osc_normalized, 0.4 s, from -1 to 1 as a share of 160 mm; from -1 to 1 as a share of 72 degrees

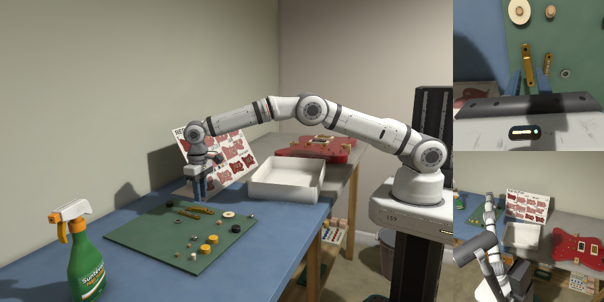R 537 -559 74, -1 0 -100, 97 23 -1, 28. Base. Camera 1204 181 501, -71 -65 -26, -66 75 -5

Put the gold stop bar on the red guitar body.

[0.046, -0.002, -0.040, 0.001, 0.000, 0.028, 0.49, 0.000, 0.000, 0.000]
